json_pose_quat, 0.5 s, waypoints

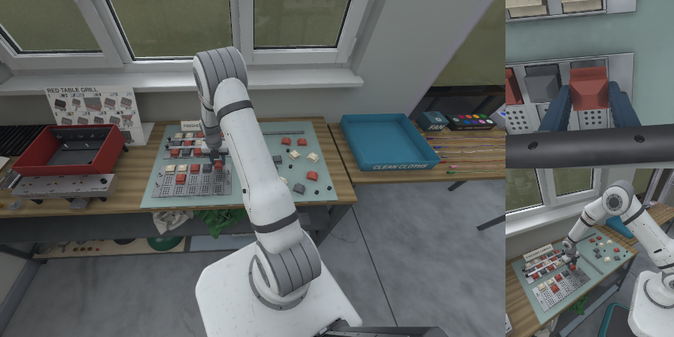R 605 -18 61, 0 0 -100, -41 -91 0, 39. Base. Head -27 52. Camera -9 116 793, 55 -28 -79, -46 -89 0
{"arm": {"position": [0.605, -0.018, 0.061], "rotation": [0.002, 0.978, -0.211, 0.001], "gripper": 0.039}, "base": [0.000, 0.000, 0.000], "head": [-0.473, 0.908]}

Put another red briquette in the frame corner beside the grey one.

{"arm": {"position": [0.605, -0.017, 0.036], "rotation": [0.002, 0.978, -0.211, 0.002], "gripper": 0.031}}
